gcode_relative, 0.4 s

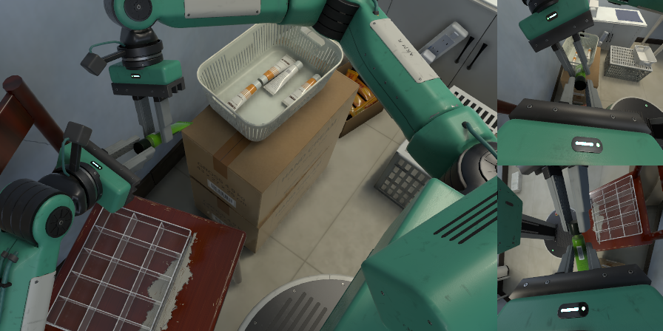R 541 -60 853, -46 40 -79, 88 30 -36, 24. L 535 -13 872, 7 -86 -51, -99 -2 -11, 22. Camera 191 186 1532, 25 -38 -89, -80 -60 3

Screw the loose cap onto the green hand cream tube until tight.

T1 G91 G1 X0.0 Y0.0 Z0.0 A0.0 B0.0 C0.0 S17.0
T2 G91 G1 X0.3 Y-5.4 Z-2.8 A-0.4 B-0.2 C0.0 S14.2
